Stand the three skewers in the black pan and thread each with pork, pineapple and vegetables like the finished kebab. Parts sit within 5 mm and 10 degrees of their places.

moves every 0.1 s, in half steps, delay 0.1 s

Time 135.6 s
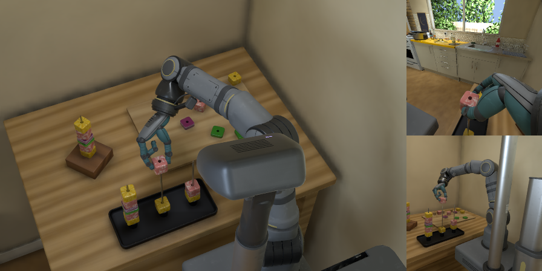C552 R479782451527577442409500458017t513518605i513558605m505538553e539736433

R500526503
R501534502
R501534502
R501534502
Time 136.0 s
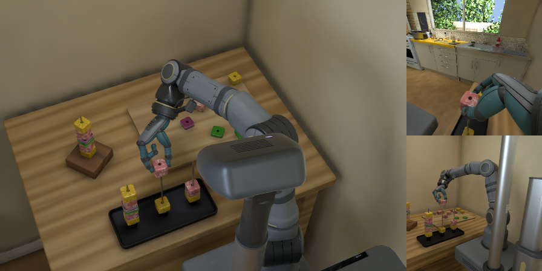C552 R479786451527576441409500458017t513518605i513558605m505538553e539737433

R501540502
R501558502
R501578502
R501596502
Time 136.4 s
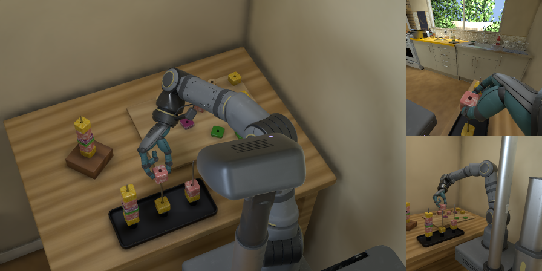C552 R479794451527576441409500458017t513518605i513558605m505538553e538737435

R501604502
R500604500
R500598500
R500582500
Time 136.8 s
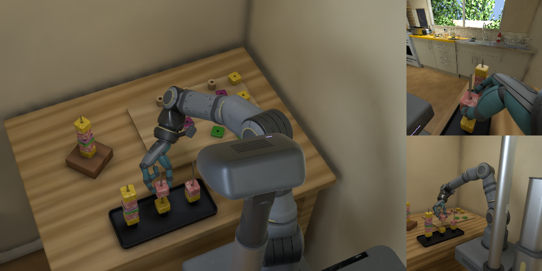C552 R479811451527576441409500458017t513518605i513558605m505538553e537740441

R501560502
R501536502
hold
hold
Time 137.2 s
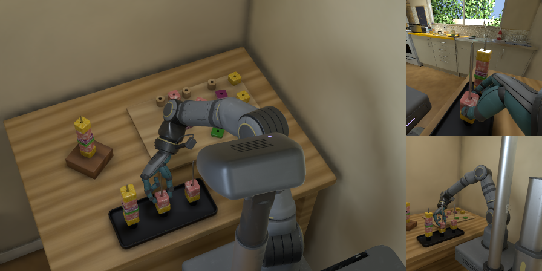C552 R479820451527576441409500458017t513518605i513558605m505538553e536744446

hold
hold
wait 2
R501498502
hold
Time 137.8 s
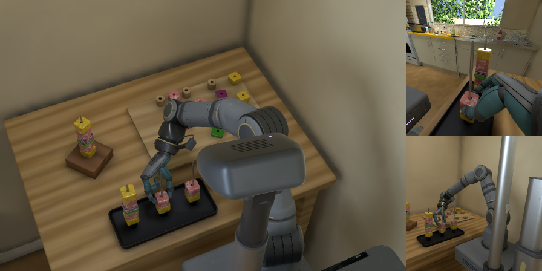C552 R479821451527577442409500458017t513518605i513558605m505538553e535744446

hold
Rt500505499i500496499
R501500502t500499500i500499500
Ri500501500
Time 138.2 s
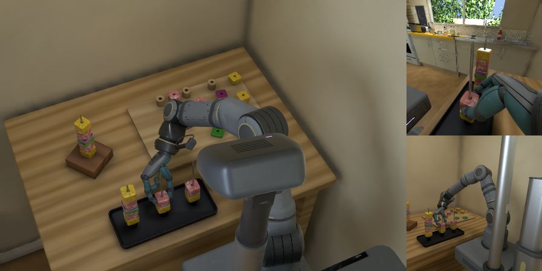C552 R479821451527577442409500458017t513518605i513558605m505538553e535744446

R500498506t500498500i500502500
R490492525t500498500i500502500
R482482550t500497500i500503500
R490468580t500494500i500507500m500499503
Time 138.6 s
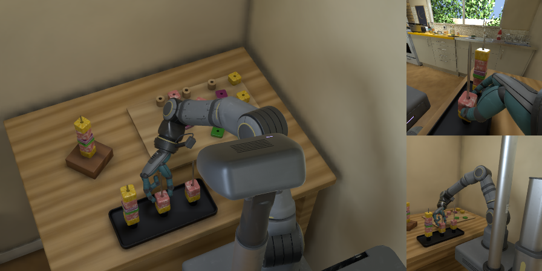C552 R478820453527577442409500458021t513516605i513560605m505538553e535744446

R511460602t500496500m500499506
R542466620m500499506
R571478629m500500505
R589490634i500501500m500500504
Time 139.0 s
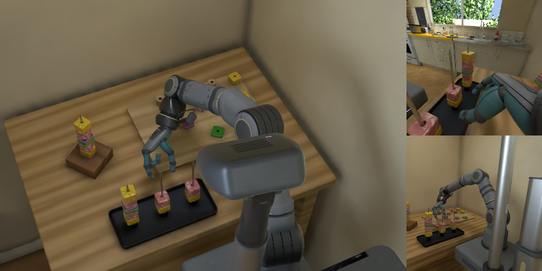C552 R480815470527577442409500458028t513511605i513567605m505536559e534749452

R596498634500504500500
R599500634503520500500
R602500634506540500500
R603500636508558501500
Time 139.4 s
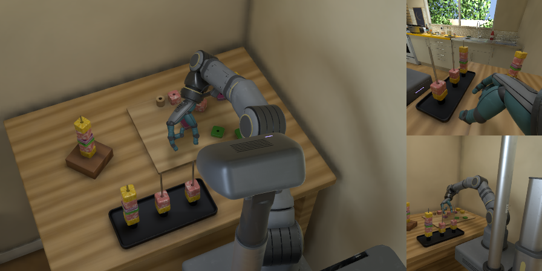C552 R495814492523577441407500464028t513511605i513567605m505536562e538759462

R603502633508570501500
R601512630508576501500
R594524622510574499500
R574544595508560501500
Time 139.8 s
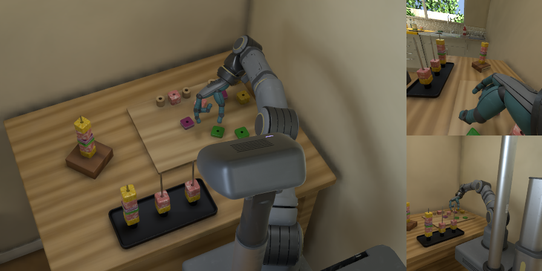C552 R511815513500580440400500501028t513511605i513567605m505536562e547767467

R549554563507542499500
R525546532504524499500
hold
hold
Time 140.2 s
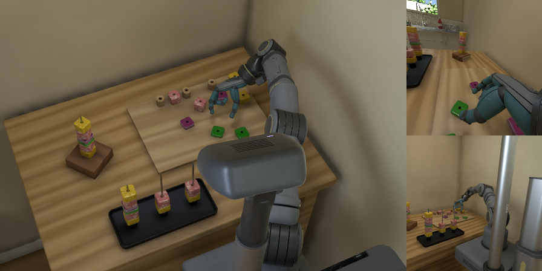C552 R519823524486582444403500525028t513511605i513567605m505536562e553772469

hold
R500500500
hold
R498504494
R491514484
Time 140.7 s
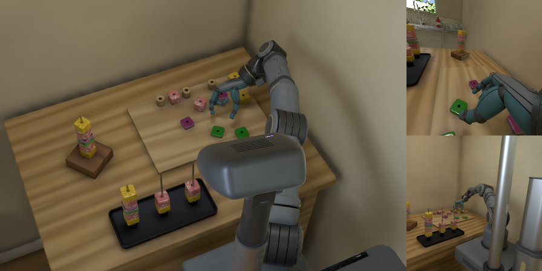C552 R519823524486582445403500525028t513511605i513567605m505536562e553772469

R487528472
R484542466
R487550469
R492552481
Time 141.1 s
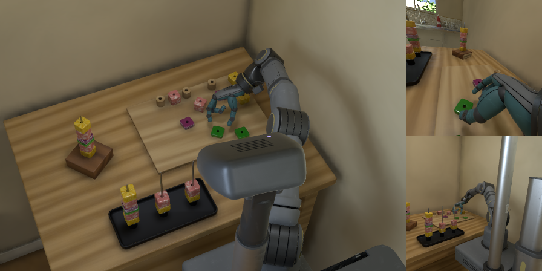C552 R517828520486582445403500525028t513511605i513567605m505536562e554769468

R497544490
hold
hold
hold
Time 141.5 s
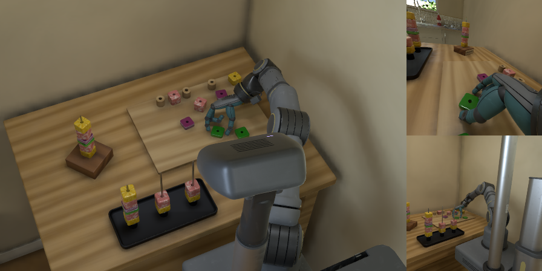C552 R516835518486582444403500525028t513511605i513567605m505536562e554769468

hold
Rt500503500i500497500
Rt500505500i500495500
Rt500505500i500495500
Rt499505500i500495500
Rt499504500i500495500
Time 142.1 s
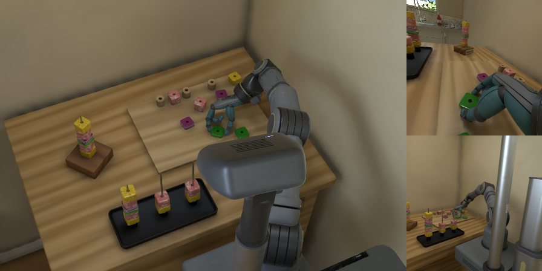C552 R516835518486582445403500525022t513515605i513563605m505536562e554769468

Rt500501500i500499500
Rt501505499i501495499m500500499
Rt501508498i501492498m500500497
R500496500
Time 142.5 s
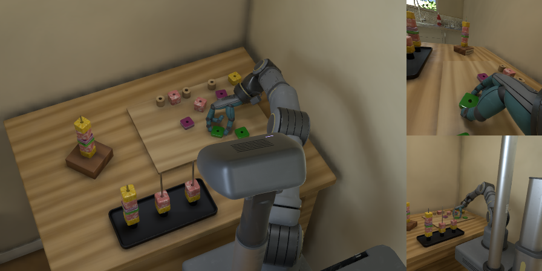C552 R516835518486582445403500525020t513517605i513561605m505536562e554769468

R500476500t501509499i501492499m500500497
R497450497m500500497
R486418478500492500500
R472396452498480501500m500500497
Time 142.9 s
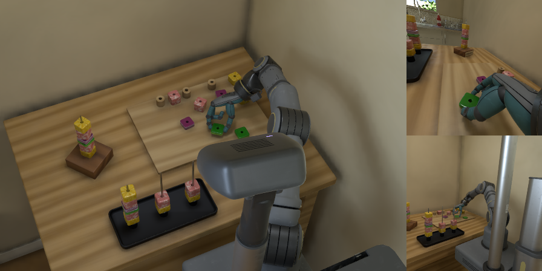C552 R516830518486582445403500525019t513518605i513561605m505536558e554767467

R452390420498462501500e469428455
R437396393498448501500
R429404377500438500500m500500498
R425410369500434500500
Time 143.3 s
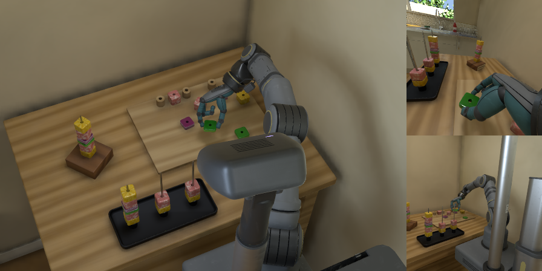C552 R508813505497582443400500505019t513518605i513561605m506536555e550756460

R424410368500432500500
R424410368498434501500m500501499
R424410368497448500500
R425414367497466500500
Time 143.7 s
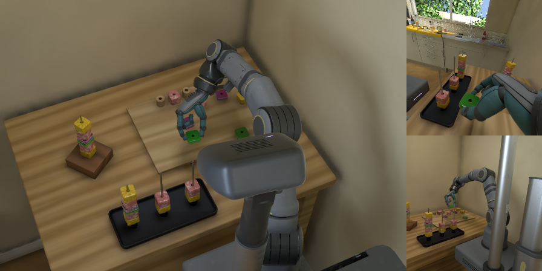C552 R497799484518582446405500468019t513518605i513561605m506537553e544747451

R424428362
R427444362
R434466377500498500500
R447484401
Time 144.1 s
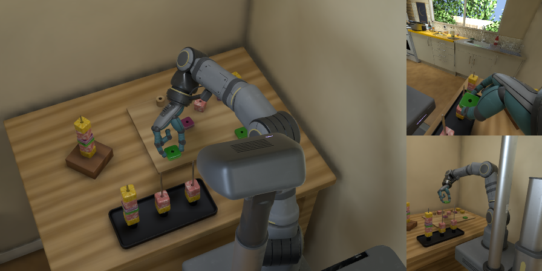C552 R485787462524582448409500458019t513518605i513561605m505537553e540738438

R465496438
hold
R495500491
hold
